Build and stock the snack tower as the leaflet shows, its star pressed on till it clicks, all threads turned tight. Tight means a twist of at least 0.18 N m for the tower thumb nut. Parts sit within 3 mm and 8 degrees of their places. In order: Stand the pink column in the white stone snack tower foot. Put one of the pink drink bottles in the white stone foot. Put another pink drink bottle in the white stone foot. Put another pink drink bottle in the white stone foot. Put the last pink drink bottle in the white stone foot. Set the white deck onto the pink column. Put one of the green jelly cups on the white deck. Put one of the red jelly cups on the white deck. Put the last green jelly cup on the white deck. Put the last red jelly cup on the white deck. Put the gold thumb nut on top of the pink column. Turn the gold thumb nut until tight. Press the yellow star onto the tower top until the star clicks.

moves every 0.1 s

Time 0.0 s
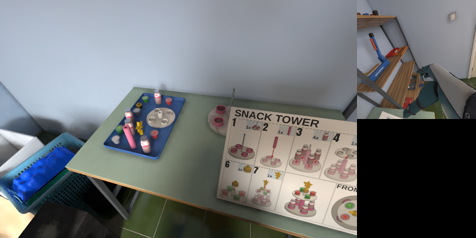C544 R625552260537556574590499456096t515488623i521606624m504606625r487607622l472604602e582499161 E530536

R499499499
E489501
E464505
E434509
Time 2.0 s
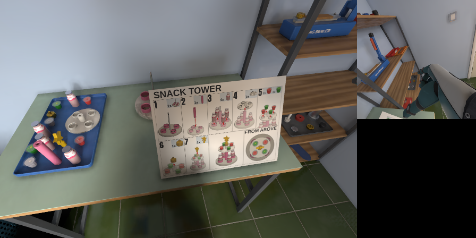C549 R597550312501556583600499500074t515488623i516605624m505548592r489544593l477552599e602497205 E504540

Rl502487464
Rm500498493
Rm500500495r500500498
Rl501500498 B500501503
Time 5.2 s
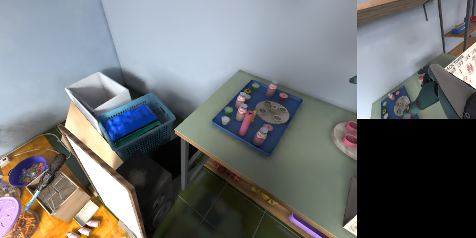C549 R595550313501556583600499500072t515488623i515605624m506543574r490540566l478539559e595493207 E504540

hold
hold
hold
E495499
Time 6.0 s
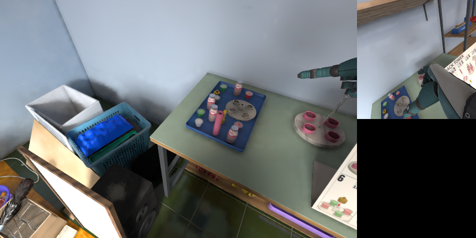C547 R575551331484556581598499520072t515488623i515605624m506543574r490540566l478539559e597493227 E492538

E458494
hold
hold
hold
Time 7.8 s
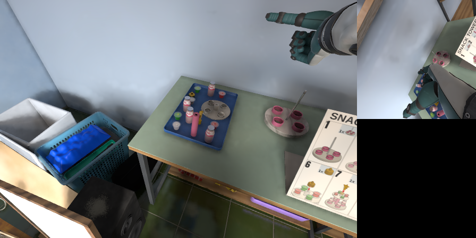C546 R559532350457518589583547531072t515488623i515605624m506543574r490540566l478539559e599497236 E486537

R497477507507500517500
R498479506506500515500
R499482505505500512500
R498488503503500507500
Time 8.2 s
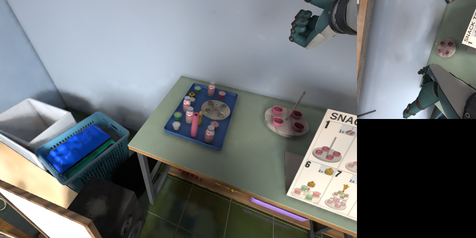C546 R559522353456501590571561535072t515488623i515605624m506543574r490540566l478539559e601499235 E486537

hold
hold
R498499498501500500500
hold
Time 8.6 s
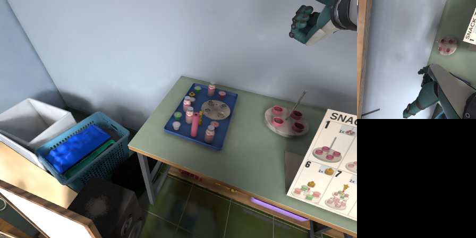C546 R559521353456499590570562535072t515488623i515605624m506543574r490540566l478539559e602499235 E486537

hold
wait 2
R497499498
R496499498
R495499498
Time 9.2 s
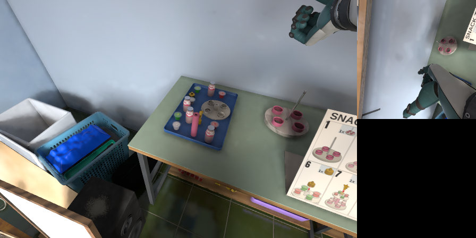C546 R559521353456499590570562535072t515488623i515605624m506543574r490540566l478539559e601498235 E486537

hold
hold
hold
R495502499499499506500
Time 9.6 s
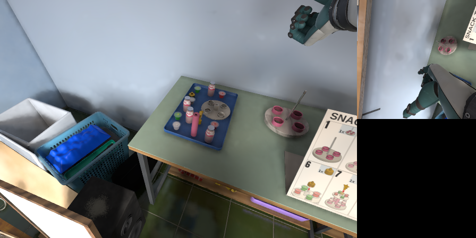C546 R558521353456499590570562535072t515488623i515605624m506543574r490540566l478539559e600498235 E486537

R492505499497499512500
R490508499496499516500
R489508498496498517500
R488507498496498518500
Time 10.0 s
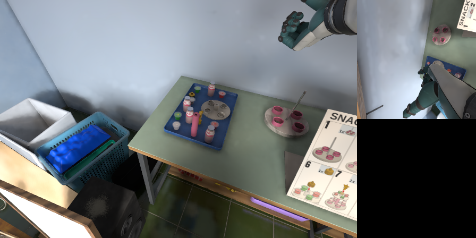C546 R555524353455494589554577533072t515488623i515605624m506543574r490540566l478539559e604502237 E486537

R488506498496499518500
R488506498496499518500
R487505498496498518500
R488504498496498518500
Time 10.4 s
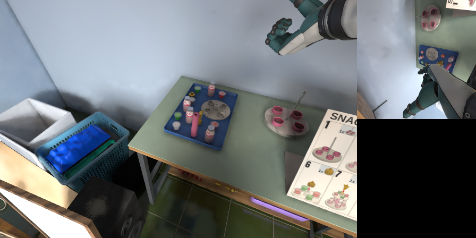C546 R551527352456488589531591528072t515488623i515605624m506543574r490540566l478539559e608507240 E486537

R489504498495499517500
R489504498495499517500
R489503498495499518500
R489502498495499518500
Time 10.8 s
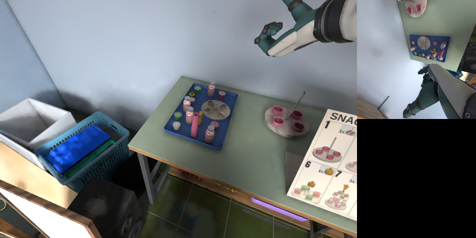C546 R547529352459483589506598521072t515488623i515605624m506543574r490540566l478539559e611512243 E486537

R489501497495499518500
R489501497495499517500
R489500497494500517500
R490500498494500517500
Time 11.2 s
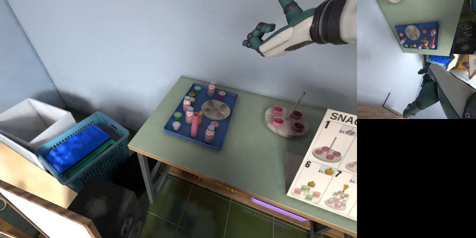C546 R543529351463481591480597512072t515488623i515605624m506543574r490540566l478539559e613517245 E486537

R491499498494499517500
R491499498494499518500
R491499498494499518500
R491499498494499517500
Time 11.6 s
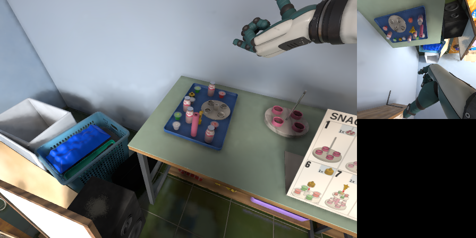C546 R541529351467480592455589503072t515488623i515605624m506543574r490540566l478539559e616523248 E486537

R492498498494500517500
R493497498493500517500
R493497497493499517500
R494497498493499517500
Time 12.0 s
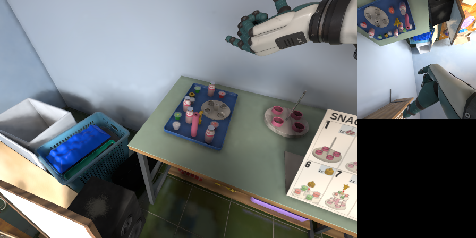C546 R538529351472483594434575494072t515488623i515605624m506543574r490540566l478539559e618528250 E486537

R494496498493499517500
R494496499493499516500
R494496499493500517500
R495496499492500517500
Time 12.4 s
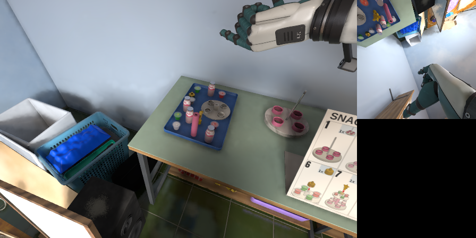C546 R537527351475487596418556486072t515488623i515605624m506543574r490540566l478539559e619534252 E486537

R496496498492499516500
R497496499494499514500
R497497499495499512500
R497498499497500507500
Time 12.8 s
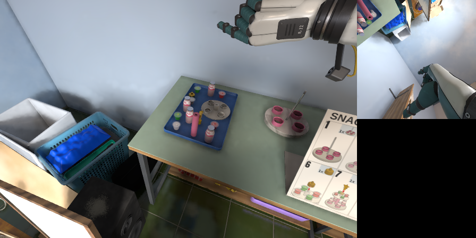C546 R536526351476492597408535480072t515488623i515605624m506543574r490540566l478539559e620540254 E486537

R498498499499500503500
hold
hold
hold
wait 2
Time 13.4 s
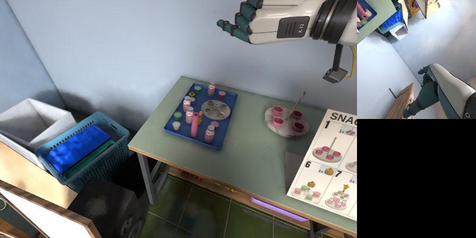C546 R536526351476492597408532480072t515488623i515605624m506543574r490540566l478539559e620541255 E486537

R497499499500500501500
R496497498501499503500
R495495498502499505500
R494493498502499508500
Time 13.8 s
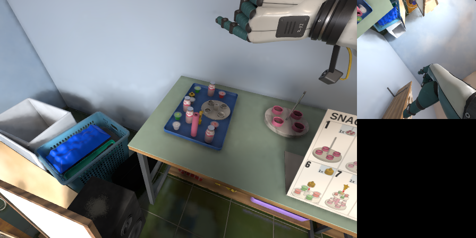C546 R535525351476489596406527479072t515488623i515605624m506543574r490540566l478539559e620542255 E486537

R494492498501499511500
R495491499502498513500
R496489499502499516500
R497489500502500518500
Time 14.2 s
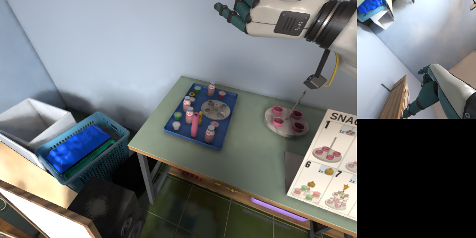C546 R534521350477483596403508478072t515488623i515605624m506543574r490540566l478539559e620550258 E486537

R500489501501500519500
R503491503500501521500
R507493505499503522500
R510497508497504523500
